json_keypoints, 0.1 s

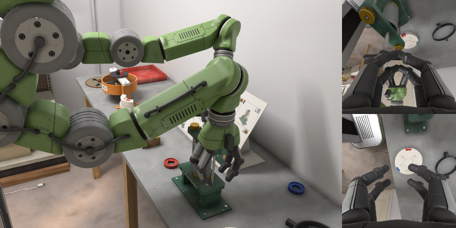R 423 -265 260, 0 0 -100, 99 -12 0, 38, tips 18 -27 146, 18 27 146, -18 27 146, -18 -27 146. L 557 -79 321, -32 -45 -83, 82 -57 -1, 0, tips 18 2 145, 18 -7 146, -18 -5 146, -18 4 146. Base. Camera 23 -777 756, 42 78 -46, 89 -46 2
{"right": {"points": [423.6, -264.8, 380.5, 394.4, -261.9, 260.5, 452.5, -268.7, 260.5], "thumb": [18.2, -27.3, 146.3], "index": [18.4, 27.1, 146.4], "middle": [-18.4, 26.6, 146.5], "ring": [-18.4, -26.6, 146.5]}, "left": {"points": [595.5, -25.9, 421.6, 565.0, -85.2, 321.3, 548.6, -73.8, 321.5], "thumb": [18.4, 1.8, 144.8], "index": [18.4, -6.9, 146.1], "middle": [-18.4, -4.7, 146.4], "ring": [-18.4, 4.2, 146.3]}, "base": [0.0, 0.0, 0.000]}

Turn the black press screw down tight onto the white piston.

{"right": {"points": [422.9, -265.6, 380.4, 393.7, -262.4, 260.5, 451.7, -269.2, 260.4], "thumb": [18.1, -27.7, 146.2], "index": [18.4, 27.8, 146.4], "middle": [-18.4, 26.9, 146.3], "ring": [-18.4, -26.6, 146.3]}, "left": {"points": [569.0, -52.1, 421.7, 539.5, -112.0, 321.4, 523.1, -100.6, 321.4], "thumb": [18.4, -27.6, 124.4], "index": [18.4, 35.0, 112.1], "middle": [-18.4, 39.3, 110.4], "ring": [-18.4, -38.8, 110.3]}, "base": [-0.1, -0.2, -0.001]}
